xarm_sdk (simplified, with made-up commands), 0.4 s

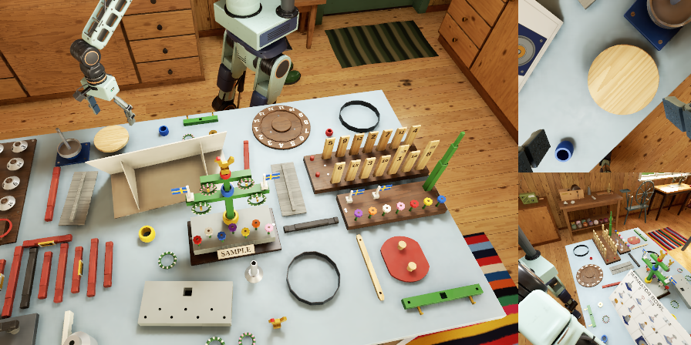R 663 27 110, -1 0 -100, 46 -89 0, 138. Base. Camera 899 1093 1108, -38 -44 -81, -75 66 0
arm.set_servo_cartesian([662.7, 26.9, 110.0, -179.7, 0.4, 27.1])
arm.set_gripper_position(850)
base.move(0.0, 0.0, 0.0)

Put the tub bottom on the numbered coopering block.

arm.set_servo_cartesian([704.1, 4.2, 49.4, -180.3, -0.3, 29.4])
